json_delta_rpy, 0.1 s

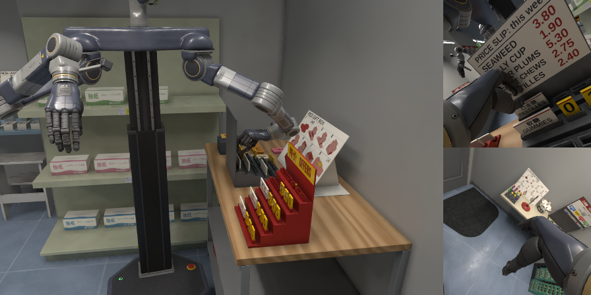R 532 -191 415, 0 0 -100, 100 0 0, 96, tips 15 -12 123, 21 106 124, 4 106 125, -13 107 122, -28 104 102. L 62 399 157, -7 -58 -81, 10 80 -59, 13, tips 15 -33 125, 24 -61 125, 6 -61 125, -10 -40 66, -22 -39 59. Base. Camera 1415 -47 700, -91 24 -35, 25 97 1

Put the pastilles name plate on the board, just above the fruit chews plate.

{"left": {"position": {"x": -0.9, "y": 0.1, "z": -1.4}, "rotation": {"roll": -0.1, "pitch": 0.1, "yaw": 0.2}}}
